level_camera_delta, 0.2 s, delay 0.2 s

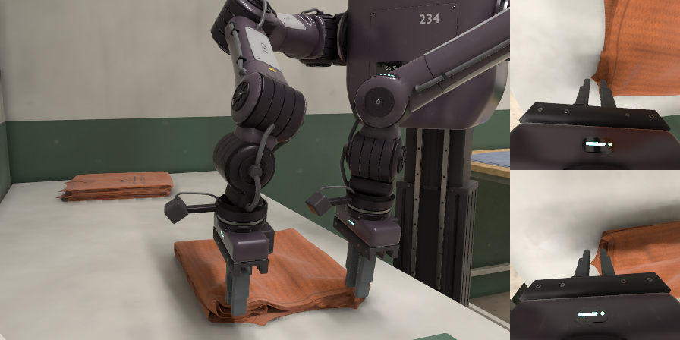R -28 298 657, -6 98 16, -31 -17 94, 18. L 156 298 717, -6 98 17, -31 -18 93, 18. Base. Camera 341, 0 16 99, 100 0 0

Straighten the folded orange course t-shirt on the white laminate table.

R501484497491500497500 L501483497491500497500 B500500500
